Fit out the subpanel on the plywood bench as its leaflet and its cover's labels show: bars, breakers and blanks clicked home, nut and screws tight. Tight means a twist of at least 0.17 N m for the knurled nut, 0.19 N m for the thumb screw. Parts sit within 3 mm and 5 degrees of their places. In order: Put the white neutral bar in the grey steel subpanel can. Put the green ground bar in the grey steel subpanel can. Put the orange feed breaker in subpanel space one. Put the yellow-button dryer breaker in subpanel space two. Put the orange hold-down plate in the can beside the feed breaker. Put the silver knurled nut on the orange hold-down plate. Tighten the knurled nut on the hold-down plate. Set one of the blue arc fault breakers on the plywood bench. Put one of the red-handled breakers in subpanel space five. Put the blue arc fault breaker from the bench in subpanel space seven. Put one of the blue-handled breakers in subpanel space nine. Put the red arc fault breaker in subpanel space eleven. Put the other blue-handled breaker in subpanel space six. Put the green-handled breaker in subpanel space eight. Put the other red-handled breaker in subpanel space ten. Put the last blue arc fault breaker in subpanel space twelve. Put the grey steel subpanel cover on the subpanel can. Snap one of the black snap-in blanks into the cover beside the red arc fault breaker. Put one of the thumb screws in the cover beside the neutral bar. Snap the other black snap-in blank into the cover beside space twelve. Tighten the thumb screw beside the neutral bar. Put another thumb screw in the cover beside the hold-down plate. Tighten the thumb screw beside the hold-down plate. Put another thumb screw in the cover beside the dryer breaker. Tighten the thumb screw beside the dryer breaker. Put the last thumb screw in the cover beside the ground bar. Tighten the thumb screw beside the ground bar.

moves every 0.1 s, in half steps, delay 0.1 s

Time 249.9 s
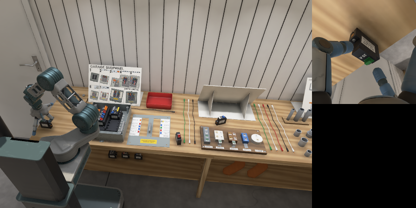C541 R312770518485596525403481514060t500460658i624500638m500540657r376500638e370660480

R501516498
hold
hold
Rt500507500m500494500
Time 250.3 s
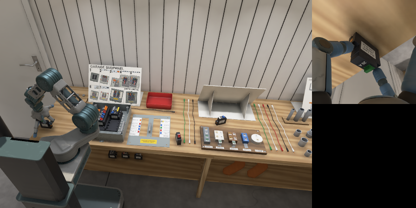C541 R312773518485596525403481514060t500460658i624500638m500539657r376500638e369661480

Rt500503499m500498499
Rt500508497i497500503m500489497r502500502
Rt500509497i494500505m500486496r504500504
Rt500508497i494500505m500487496r506500505
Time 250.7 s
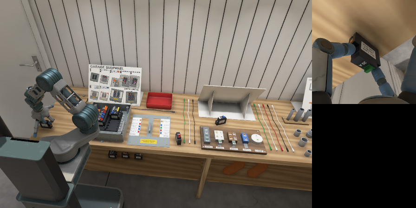C541 R312773518485596525403481514048t500466656i622500640m500534656r378500640e369661480

Rt500508498i494500505m500487496r506500505
Ri493500505m500486495r505500504
Rt500509498i493500505m500484495r507500505
Rt500510497i494500505m500483494r507500505
